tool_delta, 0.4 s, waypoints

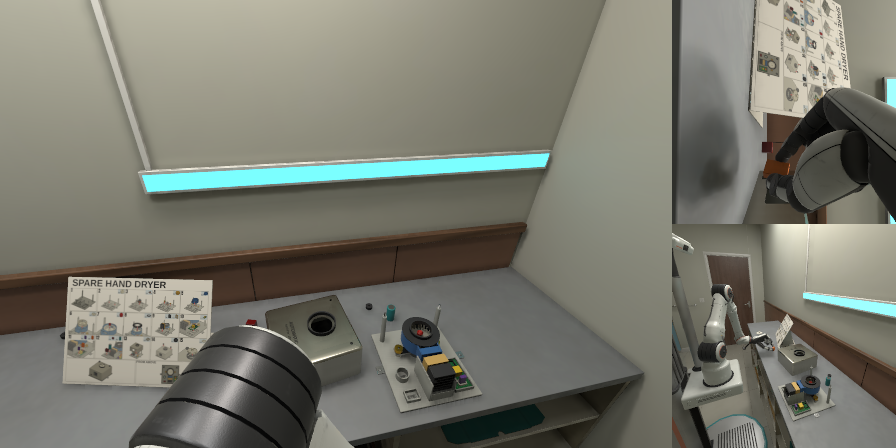R -258 709 414, 34 54 77, -79 -28 54, 6, tips 22 48 176, 23 85 178, 10 64 89, -14 61 80, -31 59 72. Base. Camera 776, 0 47 89, 100 0 0

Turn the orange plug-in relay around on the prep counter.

R514495508498497473494t501513497i502487496m500500501r500500500l501500500 B500500500
